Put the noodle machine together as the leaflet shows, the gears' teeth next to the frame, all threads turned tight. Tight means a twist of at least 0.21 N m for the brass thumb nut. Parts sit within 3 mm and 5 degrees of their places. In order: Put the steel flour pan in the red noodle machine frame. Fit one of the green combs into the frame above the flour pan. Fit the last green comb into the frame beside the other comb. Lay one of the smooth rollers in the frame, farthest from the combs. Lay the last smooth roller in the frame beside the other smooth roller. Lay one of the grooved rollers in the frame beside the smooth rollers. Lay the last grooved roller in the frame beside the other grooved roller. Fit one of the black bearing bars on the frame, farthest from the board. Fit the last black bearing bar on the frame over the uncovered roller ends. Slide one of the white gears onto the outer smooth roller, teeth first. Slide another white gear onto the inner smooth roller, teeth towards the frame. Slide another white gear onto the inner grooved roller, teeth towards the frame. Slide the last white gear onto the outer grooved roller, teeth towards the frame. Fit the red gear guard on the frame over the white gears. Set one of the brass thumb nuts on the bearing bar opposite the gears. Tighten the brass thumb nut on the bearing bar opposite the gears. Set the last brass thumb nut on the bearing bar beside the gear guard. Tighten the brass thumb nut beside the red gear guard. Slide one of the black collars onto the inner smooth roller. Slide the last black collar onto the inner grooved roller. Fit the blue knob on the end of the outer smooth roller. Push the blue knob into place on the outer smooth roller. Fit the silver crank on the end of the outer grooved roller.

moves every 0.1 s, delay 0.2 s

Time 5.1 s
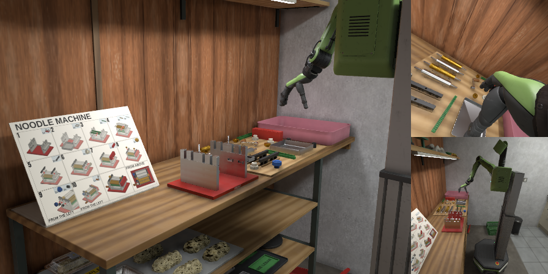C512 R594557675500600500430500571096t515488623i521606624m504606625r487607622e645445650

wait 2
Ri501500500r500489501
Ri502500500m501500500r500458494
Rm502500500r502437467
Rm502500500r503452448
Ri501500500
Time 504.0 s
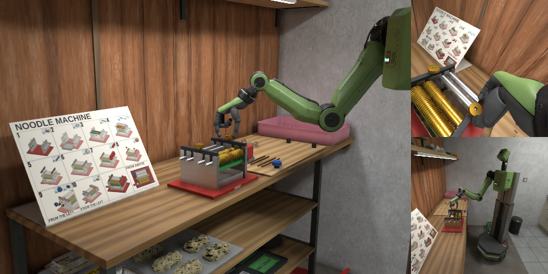C512 R518575605494598481406501534025t510517624i515571625m506543574r490541566e610559607

R497500498t508512499
R494500491499499501500t506514498
R495500485498498501500t504515498
R509500485498498501500t501514498
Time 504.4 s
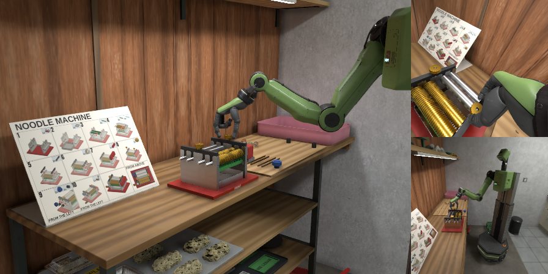C512 R518575604494598480406501534026t517516625i515571625m506543574r490541566e610559606

R522500491t499507499
R521500504500501500500t496496501
R512499514502502500500t496493501
R508500520503503499500t496493501i499497500
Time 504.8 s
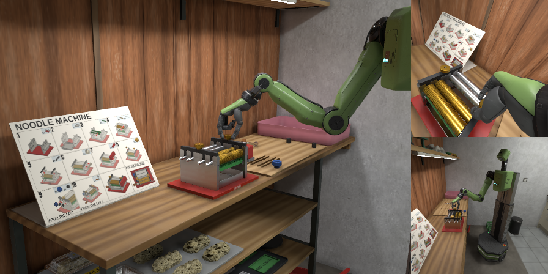C512 R522575599493597478405501532011t519531623i515571625m506543574r490541566e613561603

R505501520503503498500i499492499
R492500518t499498500i499490499
R479499510501501499500i500493499
R480500497500499500500i500499500
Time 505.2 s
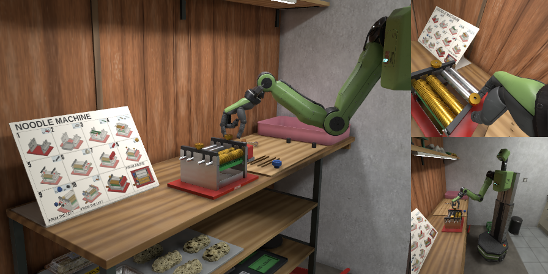C512 R524575607494598482406501535019t515523624i515572625m506543574r490541566e616563607

R488501486498498501500i500502500
R492500481497498502500
R495500480497498502500t507506500
R508501482497498501500t508510500
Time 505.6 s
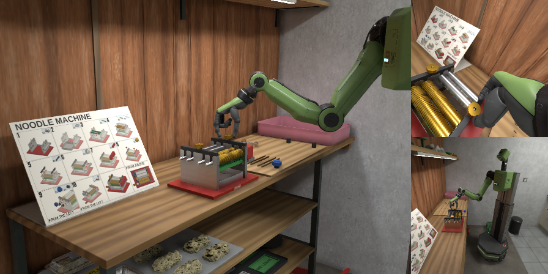C512 R518575605494598480406501534025t509516624i515570625m506543574r490541566e610559607

R521501490t505509499
R521500504500501500500t501502500
R513499515502502500500t499499500
R508501520503503498500t498498500
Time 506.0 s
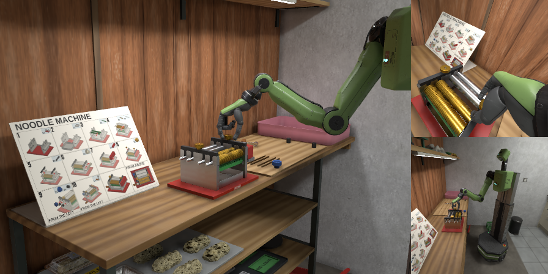C512 R522575599493597477405501532017t517525624i515571625m506543574r490541566e614562603

R505501521503503498500i499492499
R491500518503502499500t499499500i500490499
R479499509
R480499496499499500500i500499500
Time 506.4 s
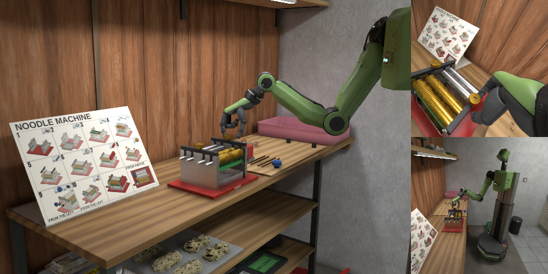C512 R524575607494598482407501536019t515523624i515572625m506543574r490541566e616563607

R488501486498498500500
R491500481497498502500i500501500
R495500480497498502500t507506500
R509501483497499501500t508510500
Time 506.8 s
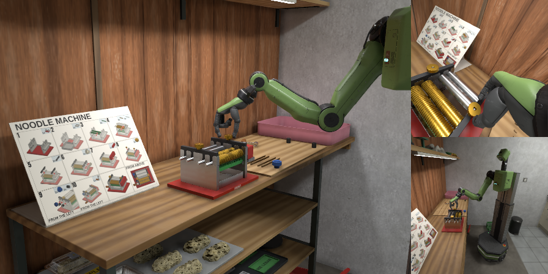C512 R518575605494598480406501534025t509516624i515570625m506543574r490541566e610559607

R521501491t505509499
R521500504501501500500t500502500
R513499515503502500500t498499500
R508501519503502499500t498498500
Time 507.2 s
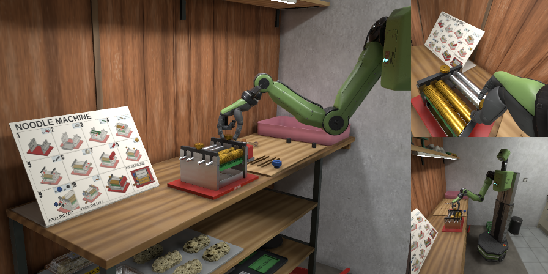C512 R521575599493597477405501533017t517525624i515571625m506543574r490541566e614562603

R505501520503503498500t499498500i499492499
R491500518503502498500i500490499
R479499510i500493499
R480500496499499500500i500499500
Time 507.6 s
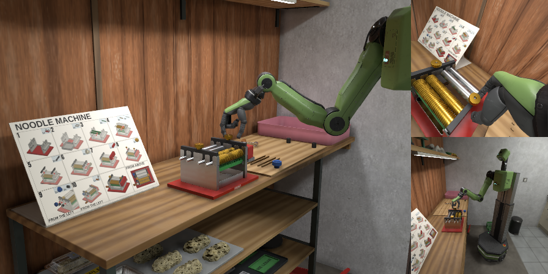C512 R524575607494598482407501536020t515523624i515572625m506543574r490541566e616563607

R488501485497498501500
R491500481497498502500
R496500481497498502500t507507500i500501500
R509500483497499501500t508510500
